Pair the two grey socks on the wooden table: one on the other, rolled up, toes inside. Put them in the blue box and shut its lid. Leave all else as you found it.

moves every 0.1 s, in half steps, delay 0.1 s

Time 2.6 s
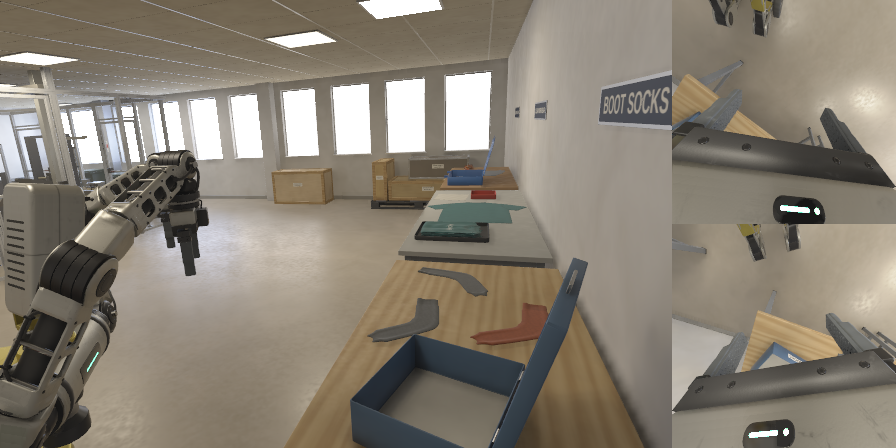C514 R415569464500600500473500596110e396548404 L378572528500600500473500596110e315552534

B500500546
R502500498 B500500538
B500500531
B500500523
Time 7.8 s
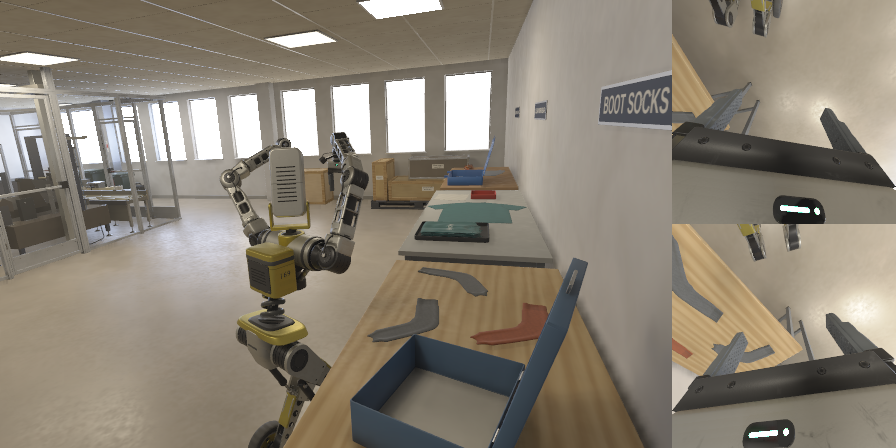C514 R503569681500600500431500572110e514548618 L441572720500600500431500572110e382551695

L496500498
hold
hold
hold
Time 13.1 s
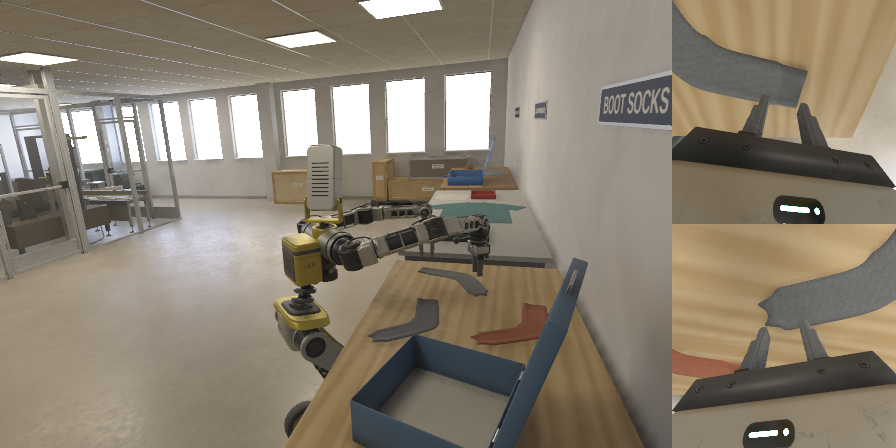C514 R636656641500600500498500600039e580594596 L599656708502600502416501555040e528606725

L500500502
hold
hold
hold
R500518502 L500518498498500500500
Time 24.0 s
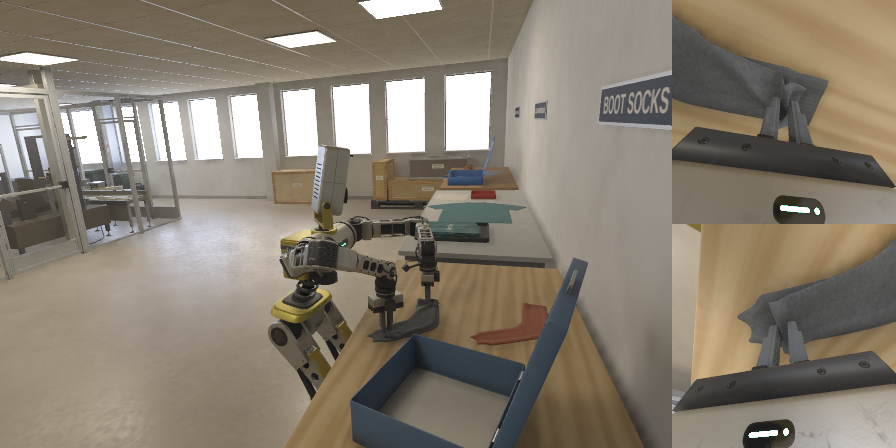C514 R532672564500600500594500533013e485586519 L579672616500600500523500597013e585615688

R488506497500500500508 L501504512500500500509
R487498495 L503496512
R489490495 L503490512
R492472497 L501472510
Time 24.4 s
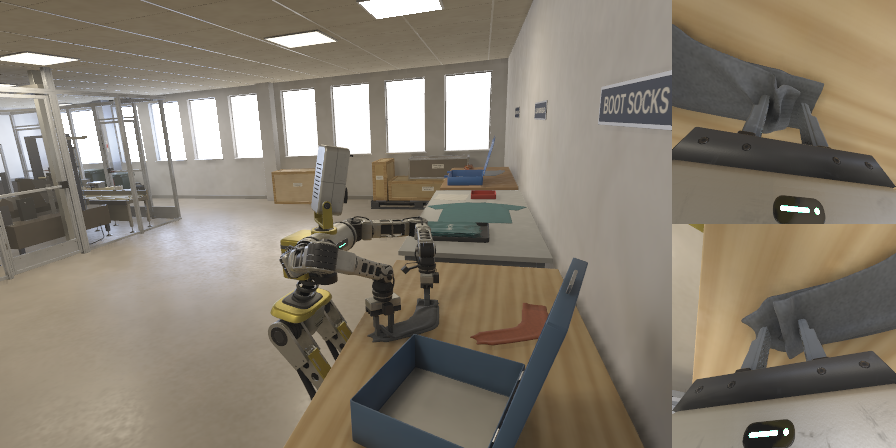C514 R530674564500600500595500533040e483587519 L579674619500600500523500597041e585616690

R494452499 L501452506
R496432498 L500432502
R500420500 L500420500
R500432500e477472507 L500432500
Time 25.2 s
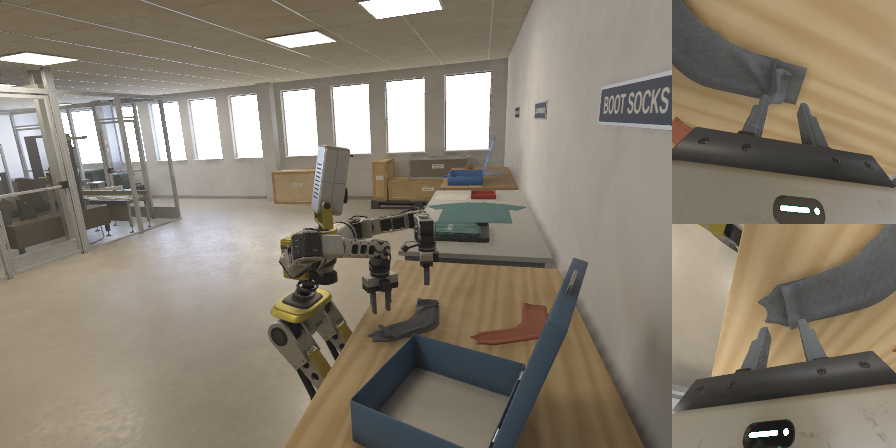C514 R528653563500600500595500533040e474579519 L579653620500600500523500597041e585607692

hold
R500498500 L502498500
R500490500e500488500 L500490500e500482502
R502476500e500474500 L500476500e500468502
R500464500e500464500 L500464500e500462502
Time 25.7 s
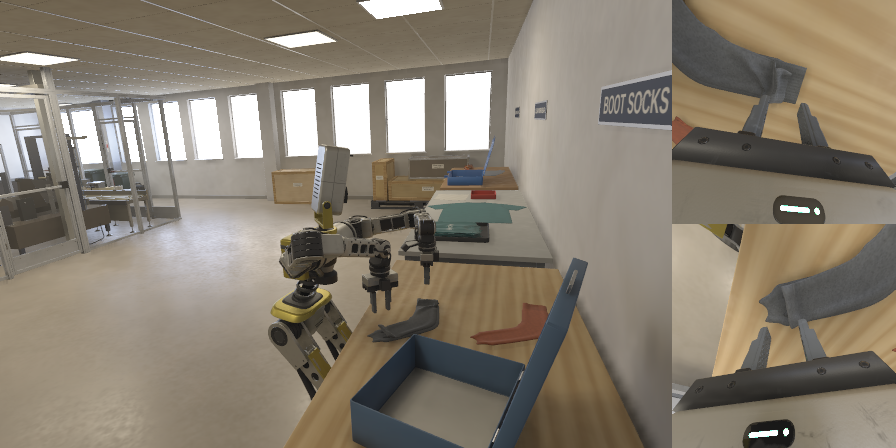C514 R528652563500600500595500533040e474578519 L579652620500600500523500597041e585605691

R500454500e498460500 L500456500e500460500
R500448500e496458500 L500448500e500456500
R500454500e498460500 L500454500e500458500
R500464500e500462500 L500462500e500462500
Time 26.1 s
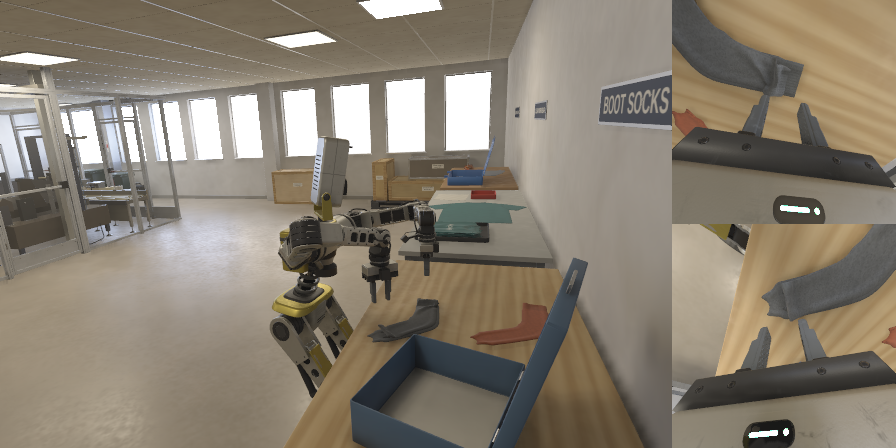C514 R528642563500600500594500533040e474569519 L579642620500600500523500597041e584596691

R500466500e500462500 L500464500e500464500
R500464500e500462500 L500464500e500464500
R500462500e500462500 L500462500e500462500
R500464500e500462500 L500464500e500462500
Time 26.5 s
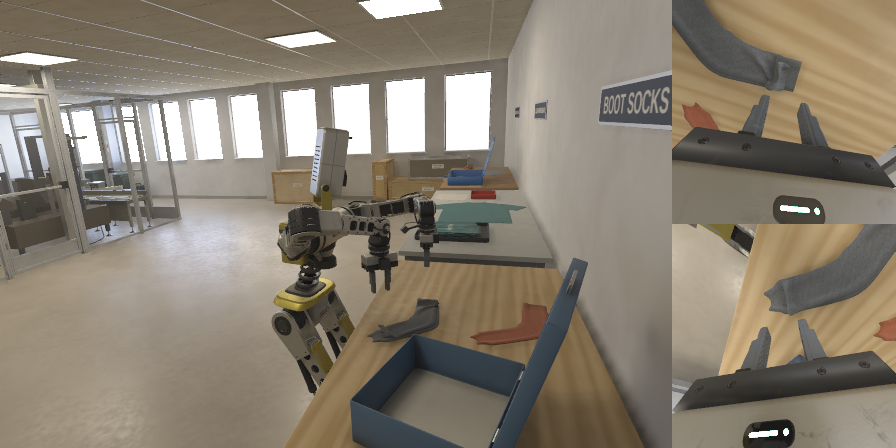C514 R528634563500600500595500533040e474561519 L579633620500600500523500597041e585588691

R500462500e500462500 L500462500e500462500
R500462500e500462498 L500462500e500462500
R500462500e500462498 L500462500e500462500
R500462500e500460500 L500462500e500462500
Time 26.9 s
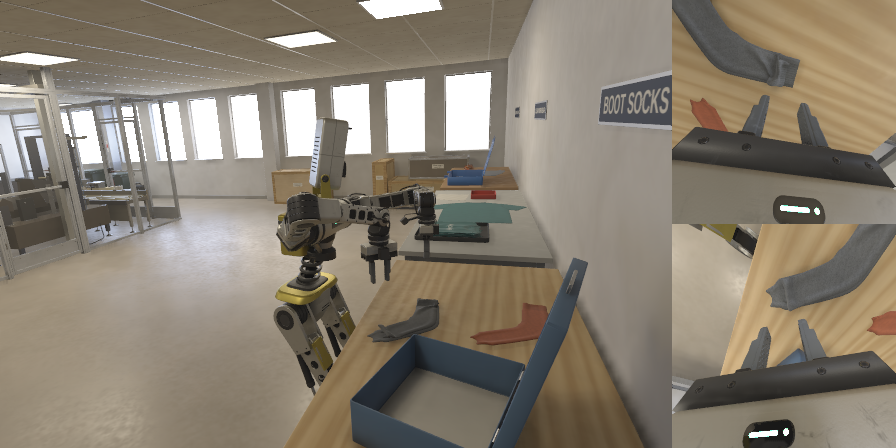C514 R528625563500600500594500533040e474552519 L579625620500600500523500597041e585579691

R500460500e500460500 L500462500e500460500
R500460500e500460500 L500462500e500460500
R500466500e500462500 L500464500e500462500
R500474500e502466500 L500472500e500468502
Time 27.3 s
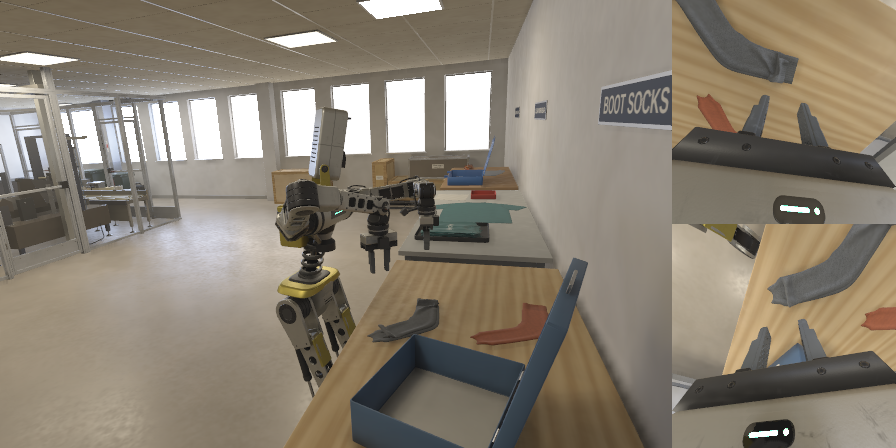C514 R528616563500600500594500533040e474544519 L579616620500600500523500597041e585570691

R500484500e504478498 L500484500e500480502
Re502492498 L500496500
hold
R500500500
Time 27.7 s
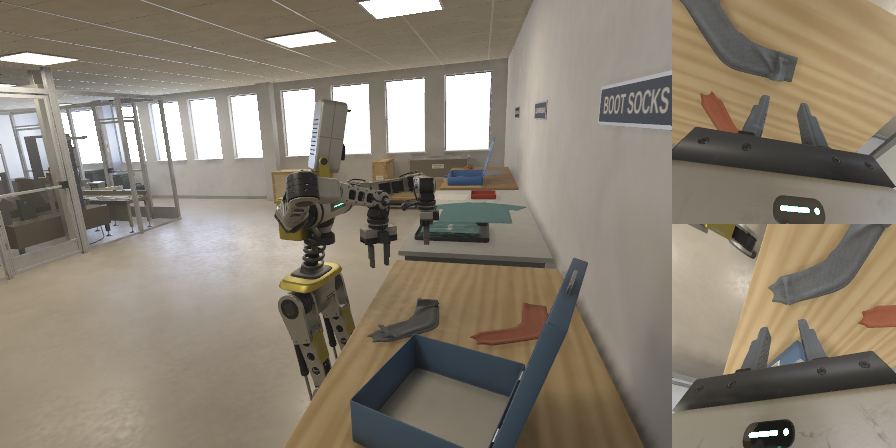C514 R528613563500600500594500533040e474539519 L579613620500600500523500597041e585566692

hold
hold
B500500502
B500500506
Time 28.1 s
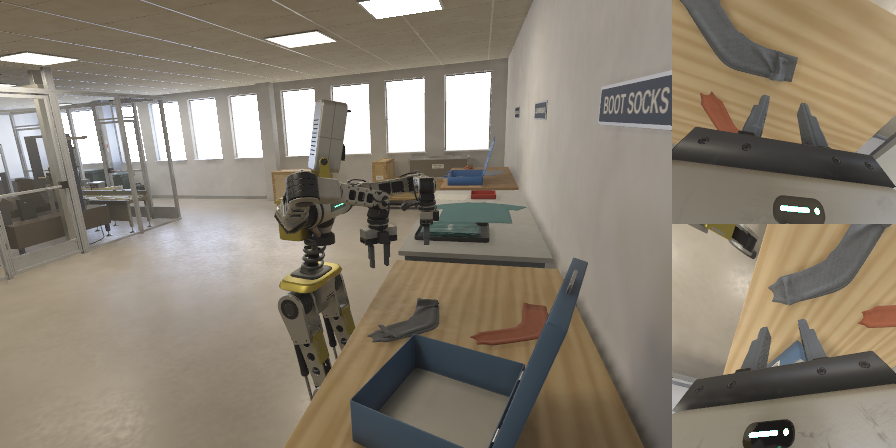C514 R528613563500600500594500533040e474539519 L579613620500600500523500597041e585566692

B500500512
B500500518
B500500525
L500500502 B500500531
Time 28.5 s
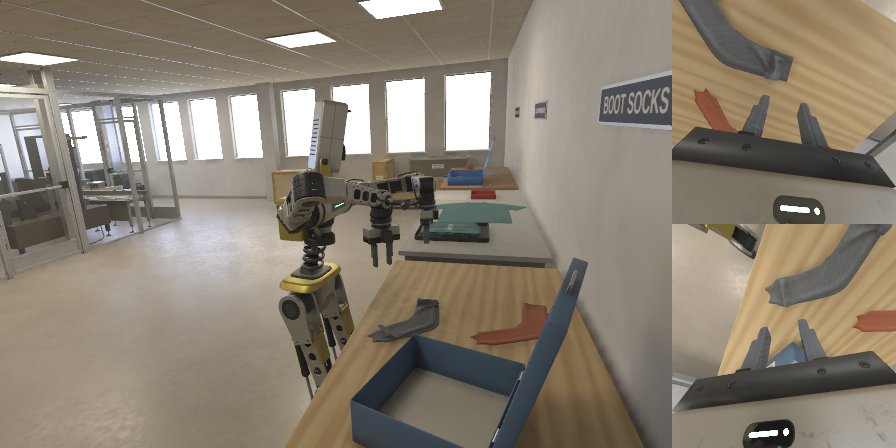C514 R531613566500600500593500537040e478539519 L580613625500600500519500598041e583566695

R502500502 B500500537
B500500542
B500500548
B500500553
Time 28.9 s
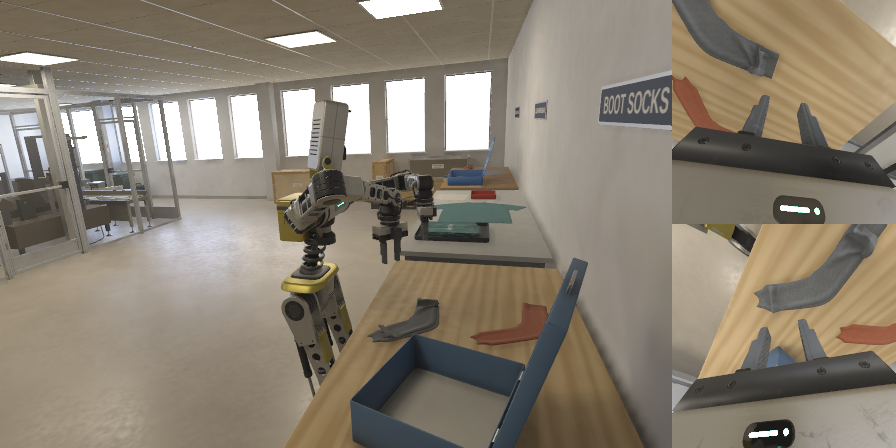C514 R540613574500600500588500548040e492539521 L581613638500600500507500600041e576566707

B500500558
B500500562
B500500567
L500500502 B500500570
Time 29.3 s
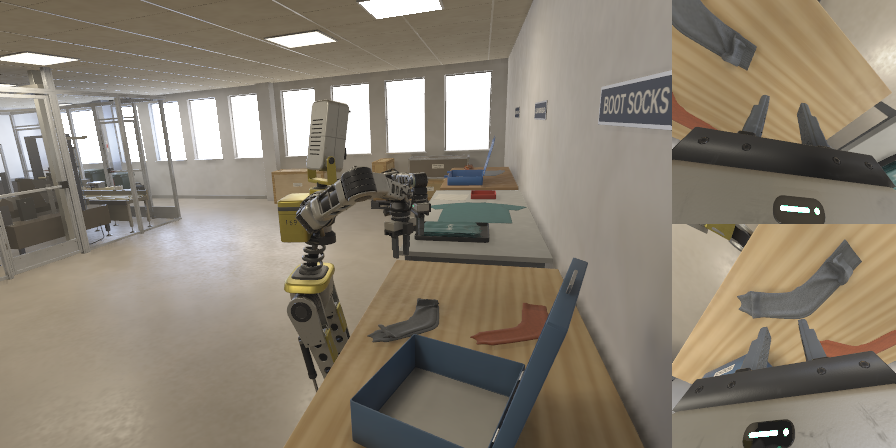C514 R551613587500600500578500563040e512539526 L579613657500600500489500599041e562566724

B500500573
B500500576
B500500579
B500500581
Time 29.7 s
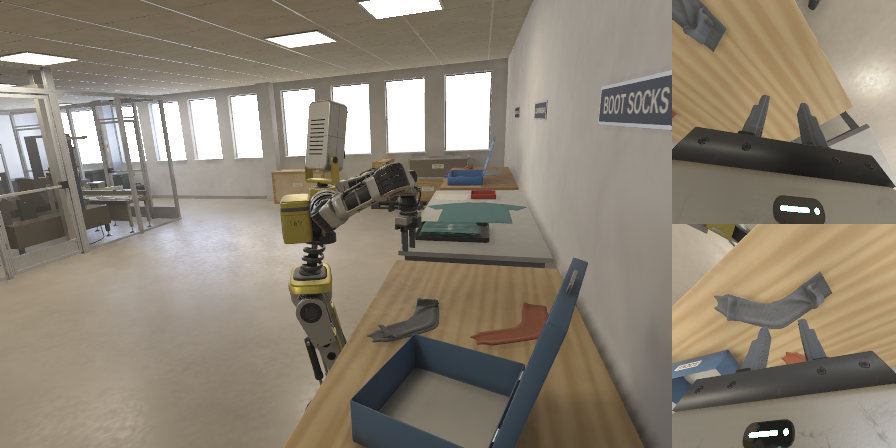C514 R560613606500600500561500579040e536539538 L572613681500600500466500594041e540566742

B500500582
B500500583
B500500584
B500500584
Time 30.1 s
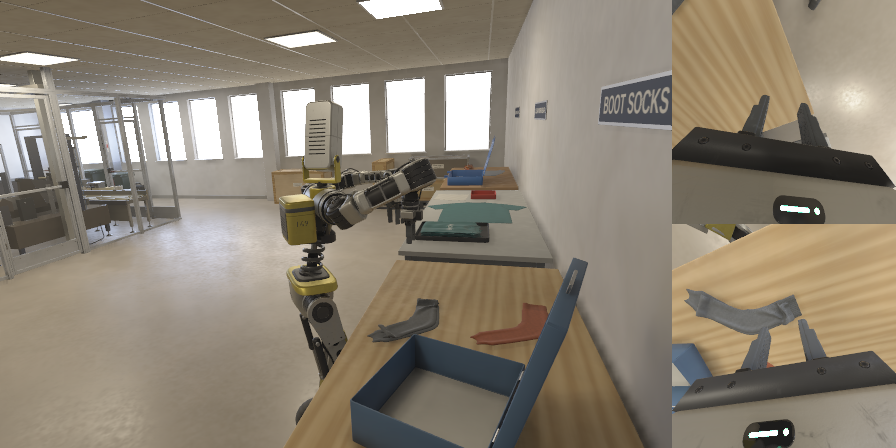C514 R566613629500600500539500592040e560539557 L558613705500600500444500583041e512566756

B500500583
B500500582
B500500580
B500500578
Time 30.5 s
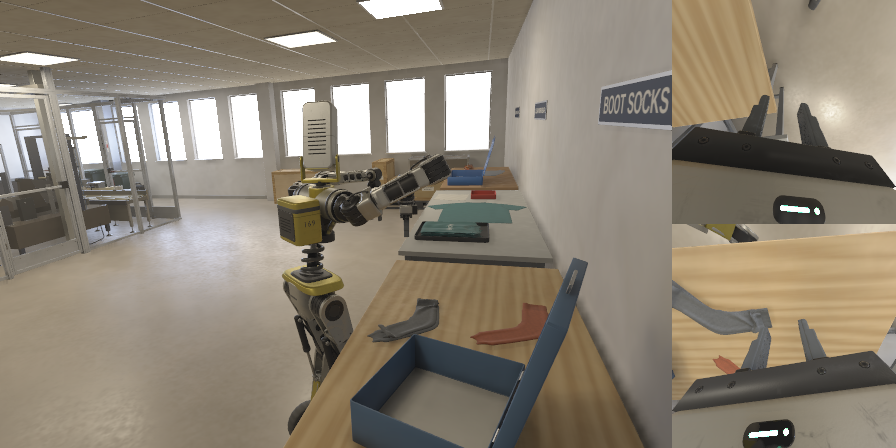C514 R565613653500600500515500599040e578539582 L538613724500600500425500566041e481566762

B500500576
B500500574
B500500570
B500500566
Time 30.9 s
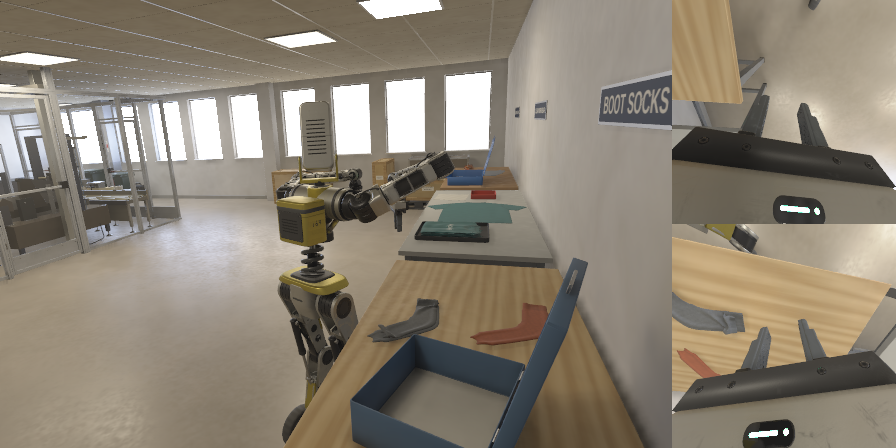C514 R559613674500600500491500600040e588539608 L517613737500600500411500546041e452566760

B500500562
B500500558
B500500553
B500500547
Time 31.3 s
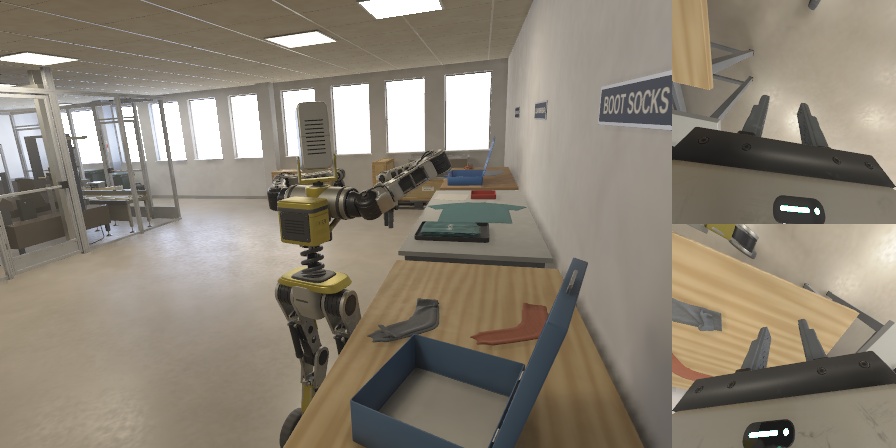C514 R551613689500600500473500596040e592539630 L498613743500600500404500529041e429566754

L502500500 B500500542
B500500537
B500500531
B500500524
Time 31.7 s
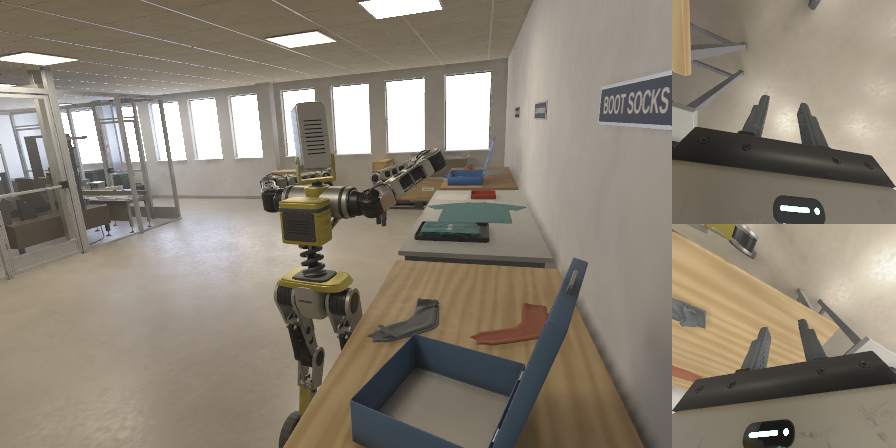C514 R544613698500600500461500592040e592539646 L485613746500600500401500517041e414566747

B500500518
R502500498 B500500512
L502500500 B500500506
B494500502
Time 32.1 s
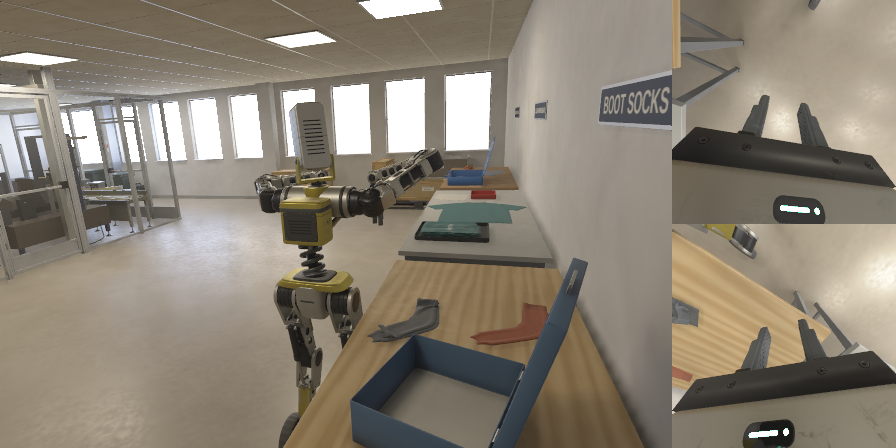C514 R541613702500600500457500590040e591539653 L479613746500600500401500512041e408566743

B481500500
B466500500
B454500500
B448500500
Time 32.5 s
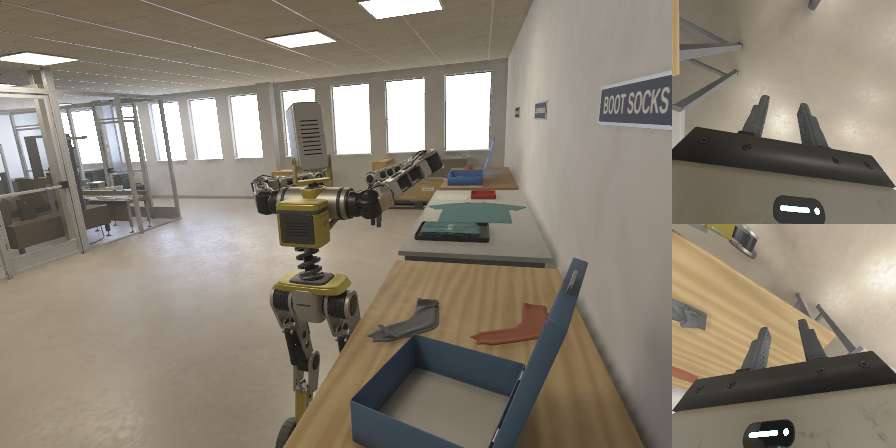C514 R538613692500600500457500590040e589539646 L476613737500600500401500512041e405566736

B449500500
B458500501
B472500501
B488500500
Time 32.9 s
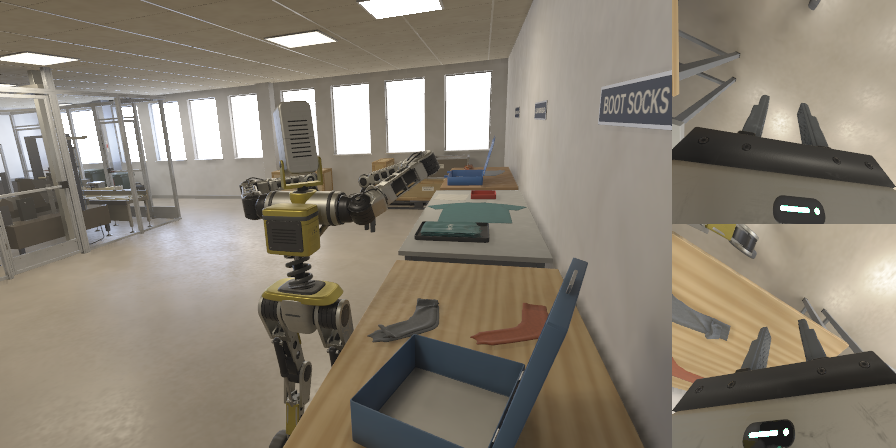C514 R529612673500600500456500590040e580539626 L467612717500600500401500512041e396566716

B499500494
B502500484
B501500471
L502498496 B500500460
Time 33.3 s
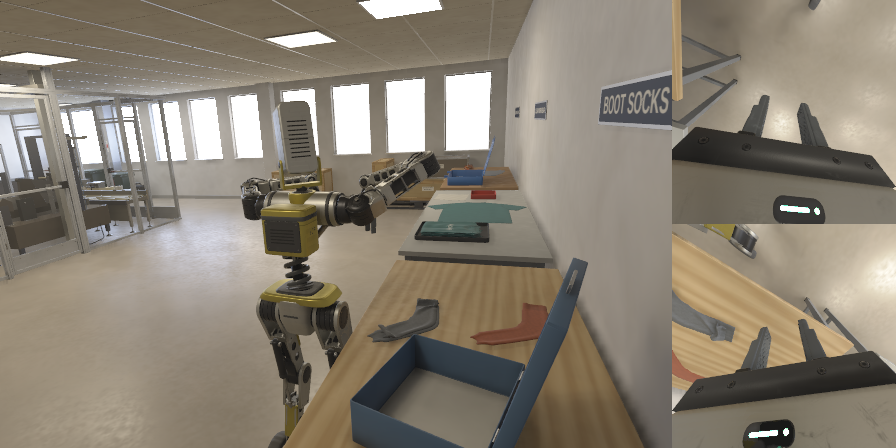C514 R531613670500600500460500591040e579539621 L470613716500600500401500515041e397566715

R502500498 B500500450
B500500441
B499500433
B499500428
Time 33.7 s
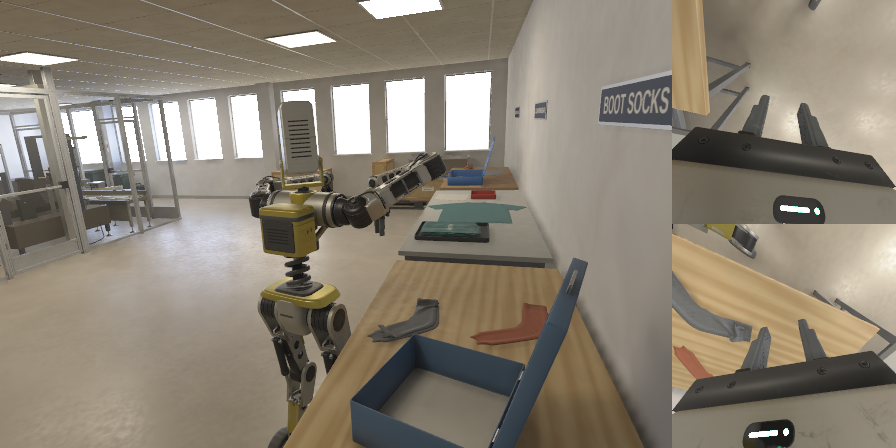C514 R540613658500600500475500597040e580539603 L488613713500600500405500531041e414566723

B500500425
R500500500500502500500 L502500500 B500500425
R500500500 B500500426
B500500429
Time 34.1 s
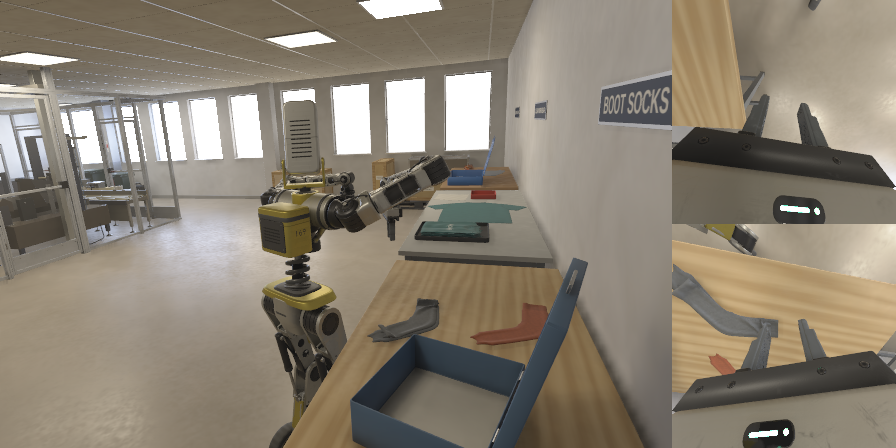C514 R549613638500600500499500600040e576539576 L511613704500600500415500552041e441566730

B500500434
B500500441
B500500450
L498500502 B500500460
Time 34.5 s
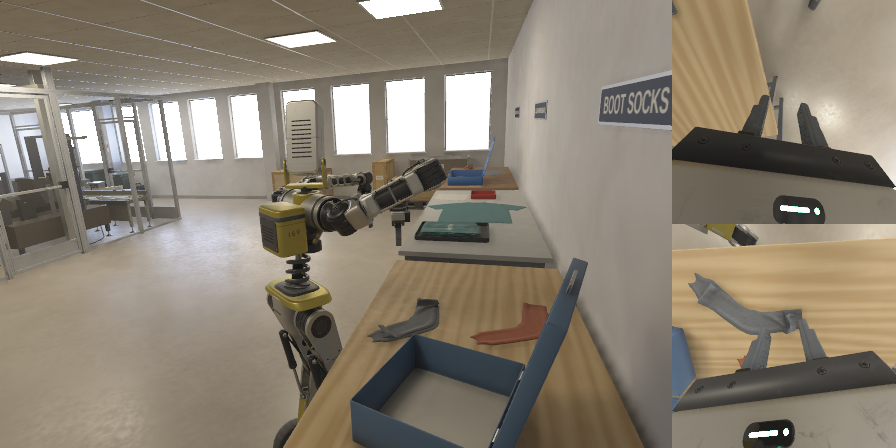C514 R553613620500600500518500598040e567539554 L529613692500600500426500568041e467566732

B500500472
R500500502500498500500 B500500484
L498500502
R500500502
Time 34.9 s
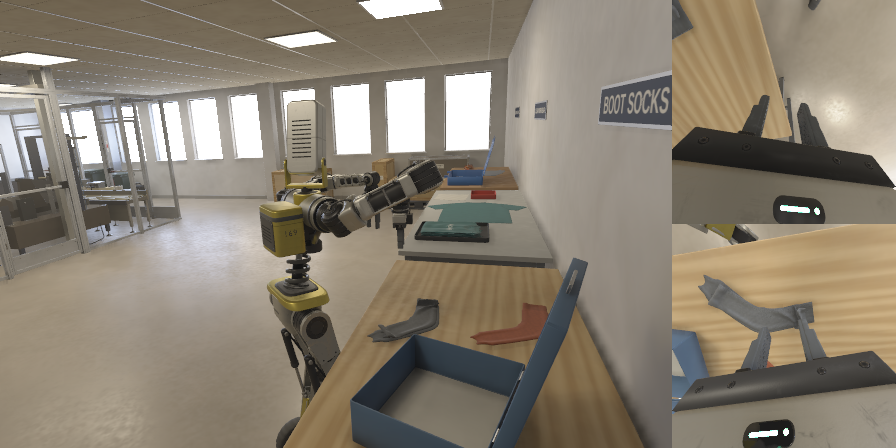C514 R554613613500600500525500597040e561539544 L535613687500600500432500573041e478566731

hold
hold
hold
R507510491500506500540 L502492504491496491540
R516526480500512500540 L507480509480492480540
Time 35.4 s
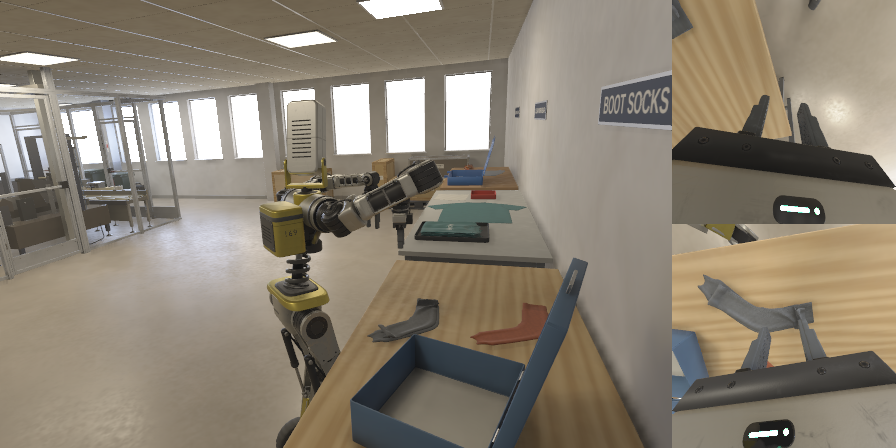C514 R554613614500600500524500597040e561539544 L534613687500600500431500573041e477566731

R529546467500520500539 L512464517466486466535
R539564455500528500500e505550457 L517446522452482451500
R543578451500532500500e507574453 L521432522443480440500
R541588451500532500500e503574455 L522420518441478436500
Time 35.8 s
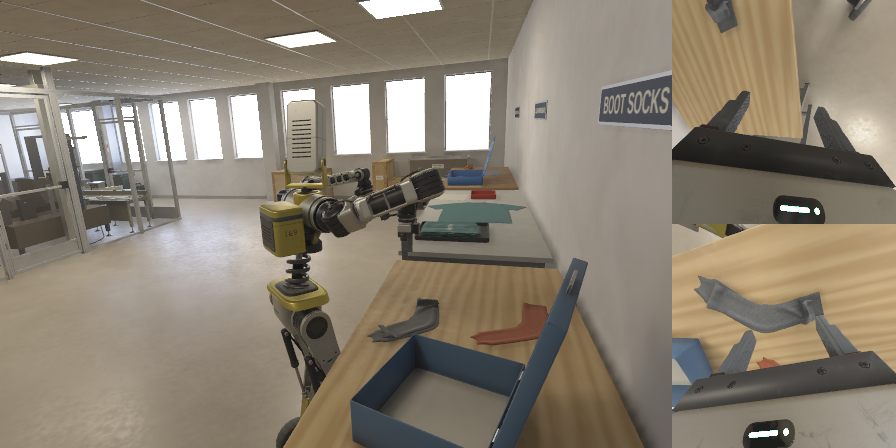C514 R560622607500600500539500592084e562546538 L537605691526594477429535561090e461570737

R539594453500530500500e500572462 L525414511439476436500
R537594456500528498500e497564468 L529414509437474439500
R534588462500524498500e495558476 L532418515440470446500
R529576469500520500500e496548482 L530426521443468456500
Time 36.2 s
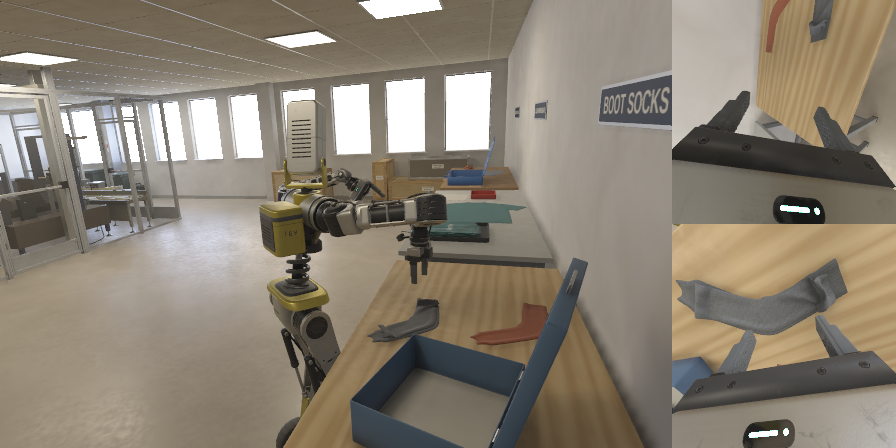C514 R568643596500600500559500581084e562562529 L543587694570552451451585521090e436575738

R518552480500514500500 L524446519455474471500
R509528489 L516468514470482483500
R504512496500502498500 L509484507485492492500
hold
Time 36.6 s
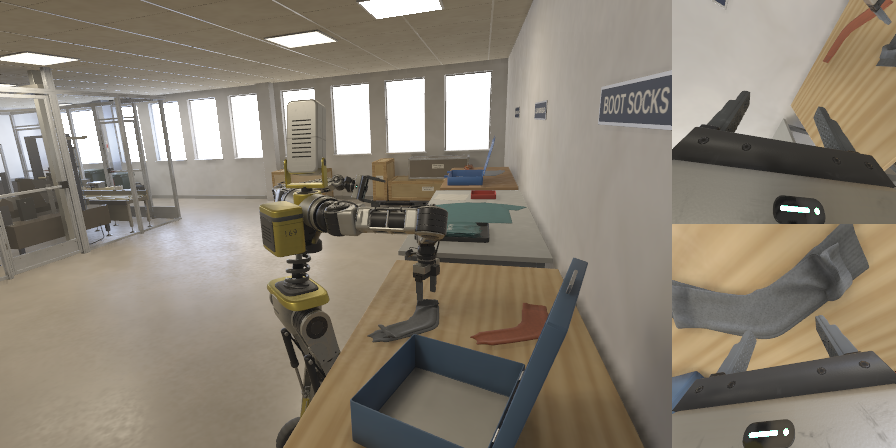C514 R573655591500600500567500574084e562569527 L548575698587517455472595483090e429576736

R500500500 L500500500
hold
R500502500 L500498502496498500500
R502520502 L507484507483492496500
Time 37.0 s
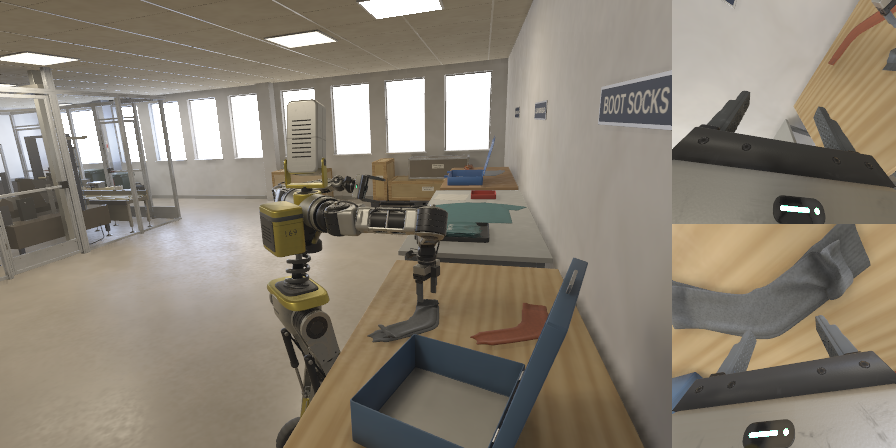C514 R573655591500600500567500574084e562569527 L548574698588515455474595481090e429576736

R502544502 L514466515471486491500
R500562502 L520446518458482488500
R502570502500498500500 L522430520452482485500
R502556500e505536511 L520430516468486483500
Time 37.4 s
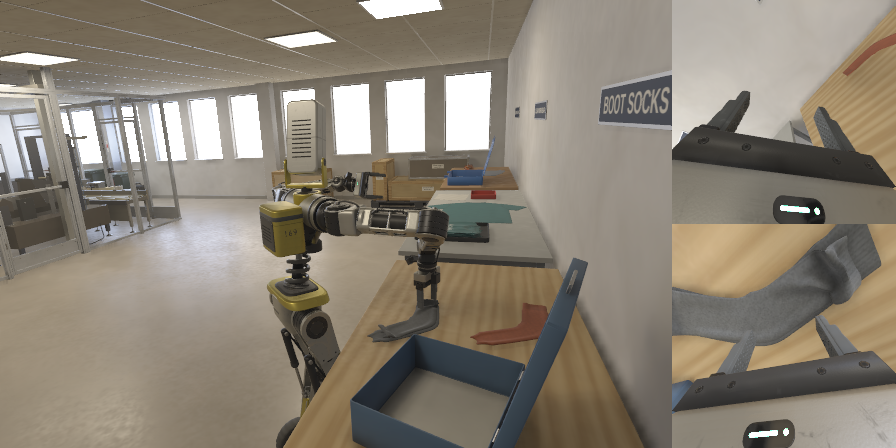C514 R573664592500600500567500574084e563573530 L551567701593502462482589459090e430576736

R500536500 L515436510490490485500
R500524500 L511438509506492485500
R500520502 L506446517525488485500
R500518500500500500486 L502450522538486484500
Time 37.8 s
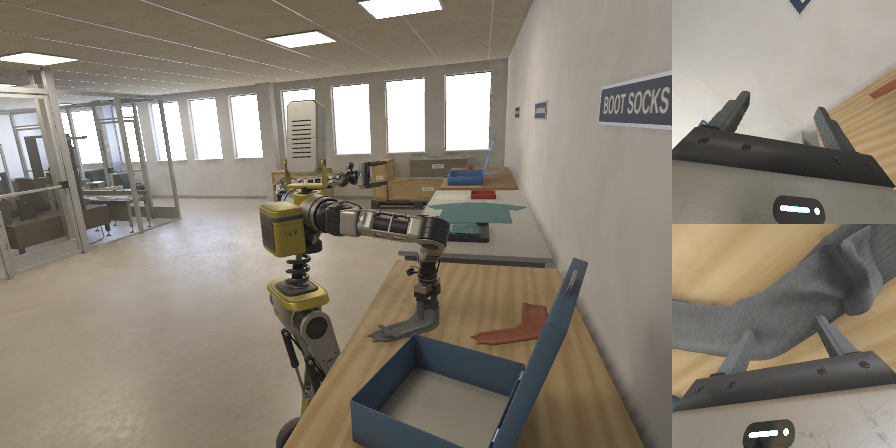C514 R573673592500600500567500574084e564578532 L554552704595486470496585448090e433569737

R500512498 L499450524546482483500
R500506500500500500490 L497452528552478480500e489462493
R500506500500500500490 L495452531558476478500e489472493
R500506500500500500490 L495458531558476476500e491476493
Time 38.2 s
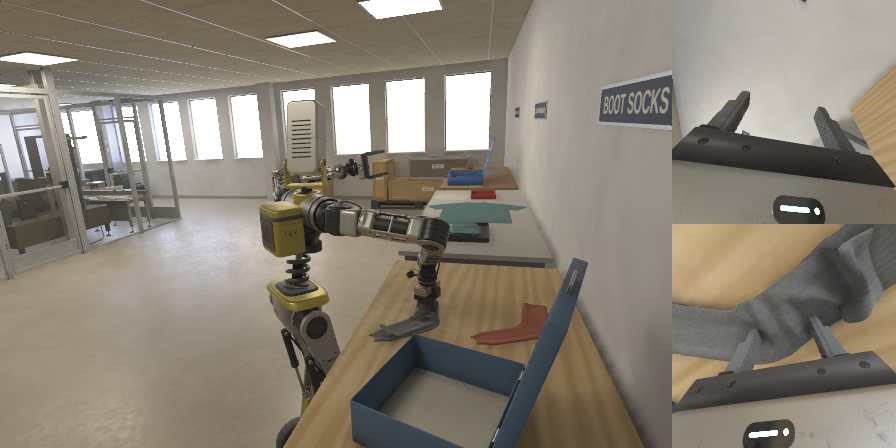C514 R573675592500600500567500574069e565579533 L554541709596482478514597479090e431559736

R500506498500500500490 L495458525557476474500e493480495
R500506498500500500490 L494460521557476474500
R500506498500500500490 L494460517555474474500
R500506498500500500490 L492462515553474474500
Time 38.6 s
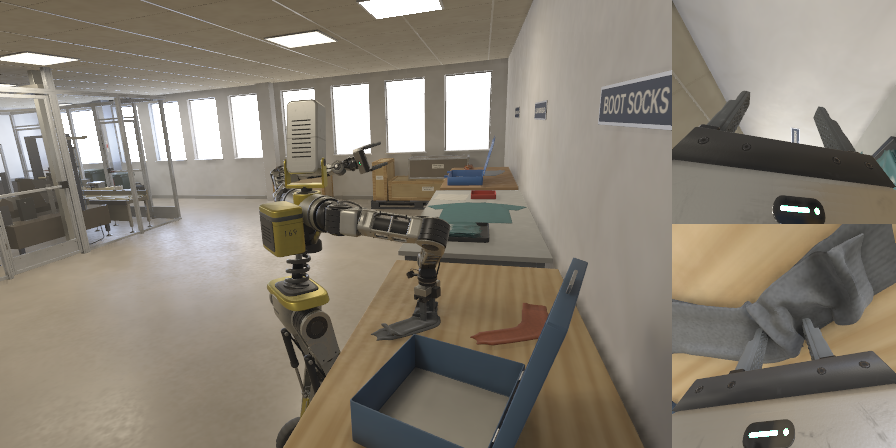C514 R573675592500600500567500574050e565579533 L553532715595471485532591527090e430555735

R500506498500500500490 L493466511548476477500
R500506498500500500490 L495474507538480482500
R500506498500500502490 L496484502525486489500
R498506498500500502490 L498494502511494495500
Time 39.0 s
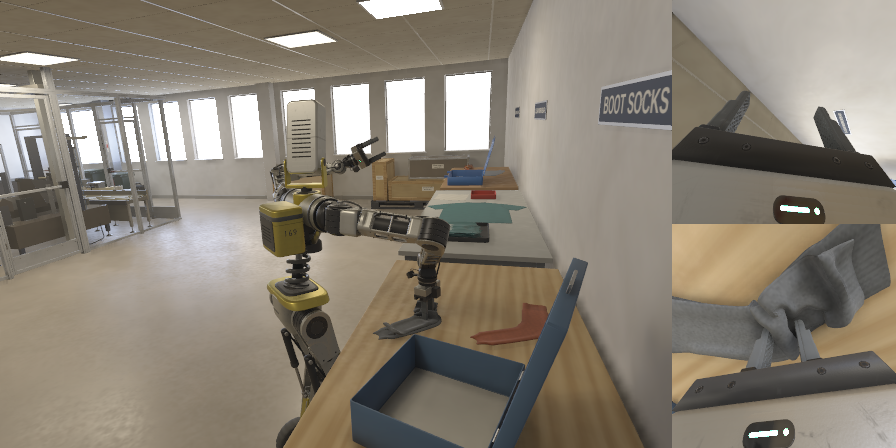C514 R574675592500600500567500574031e565579533 L551524717591460489538568562090e430553734

R498506498500500500490
R500506498500500500490 L502500500
R500506498500500500494
R500506498500500500494
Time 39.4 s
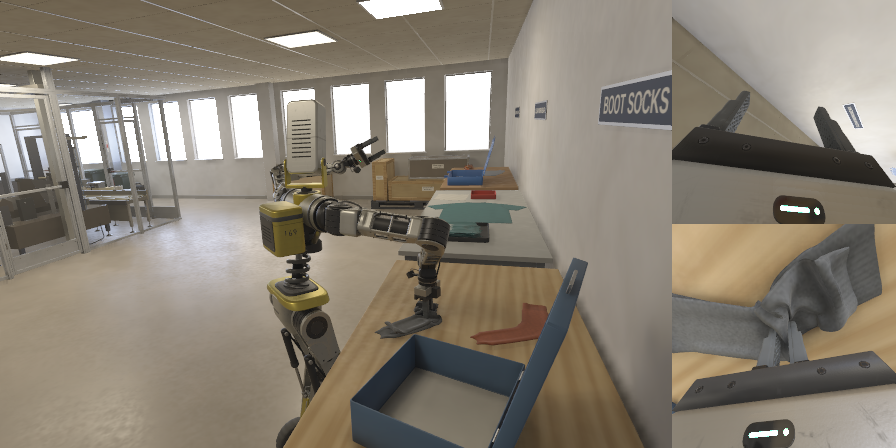C514 R574675592500600500567500574012e565579533 L551524718590458490538564567090e430553734

hold
R498498498
R498486498
R500462502
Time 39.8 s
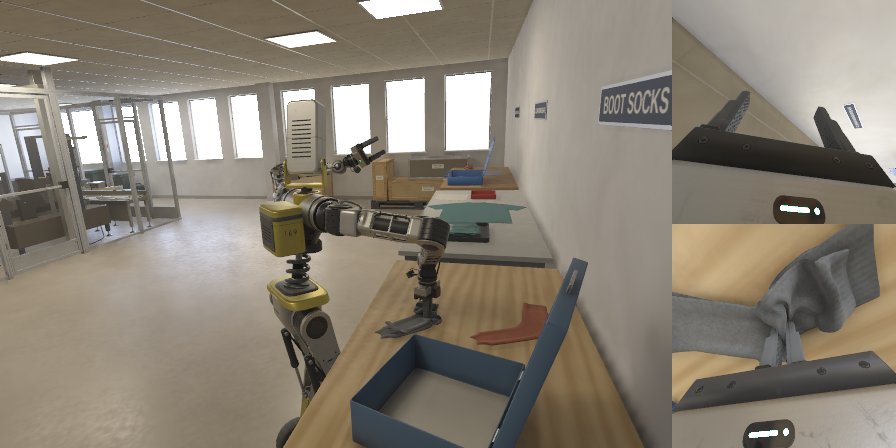C514 R573675592500600500567500575007e565579533 L551524717590458490538564567090e430553734

R502436504
R499412508500496500500
R500394514500492500500e493456487 Le502500500
R501382524498484500500
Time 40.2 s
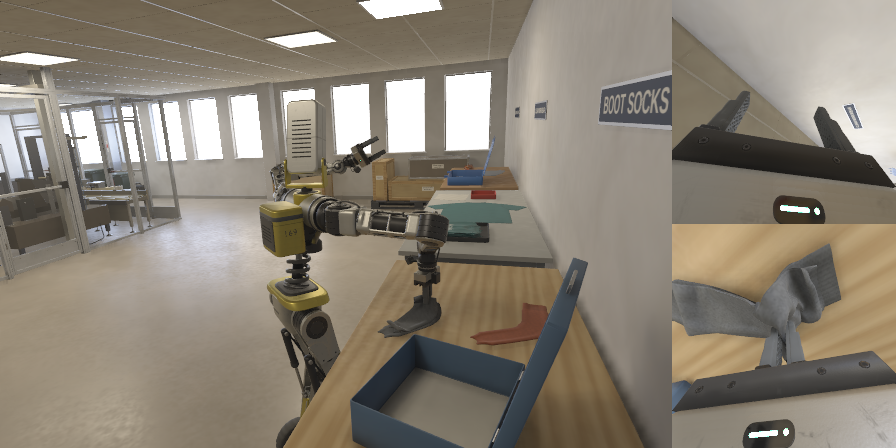C514 R573659593500600500565499576007e563574529 L551523717590458490538564567090e430553734

R500378532498474500500
R498378540498460502500
R501380546498450502500
R502384552498442500500e513446545
